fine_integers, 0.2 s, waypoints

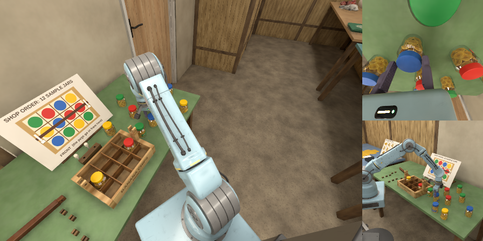R 641 -63 83, 0 0 -100, 61 79 0, 56. Base. Camera 5 140 752, 55 -38 -75, -57 -82 0
64118,-6331,8289,10090,29732,-21,5626,0,0,0

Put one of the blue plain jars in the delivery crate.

64081,-6332,8190,10090,29734,-28,3826,-2,8,1
